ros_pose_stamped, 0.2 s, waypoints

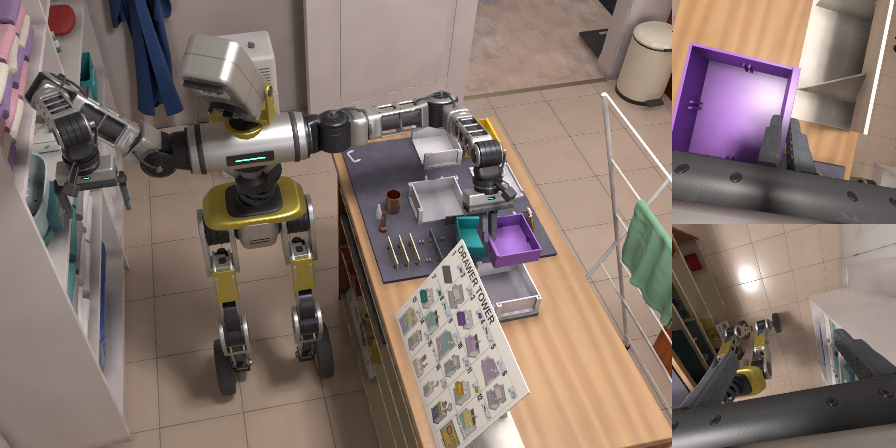R 324 -336 457, 0 0 -100, 0 -100 0, 110. L 387 537 243, 42 0 -91, 2 -100 0, 8. Base. Camera 1480 -46 1547, -67 13 -73, 19 98 -1
right_pose: {position: {x: 0.3238, y: -0.3356, z: 0.4571}, orientation: {x: 1.000, y: 0.001, z: -0.001, w: 0.000}}
right_gripper: {position: 0.1100}
left_pose: {position: {x: 0.3871, y: 0.5374, z: 0.2429}, orientation: {x: -0.976, y: -0.009, z: -0.217, w: 0.000}}
left_gripper: {position: 0.0076}
base: {forward: 0.0000, left: 0.0000, turn_left: 0.000}

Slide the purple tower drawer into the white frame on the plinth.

right_pose: {position: {x: 0.3221, y: -0.3358, z: 0.4574}, orientation: {x: 1.000, y: 0.001, z: 0.000, w: 0.000}}
left_pose: {position: {x: 0.3859, y: 0.5374, z: 0.2440}, orientation: {x: -0.976, y: -0.009, z: -0.218, w: 0.001}}
left_gripper: {position: 0.0000}
base: {forward: 0.0160, left: 0.0000, turn_left: 0.000}
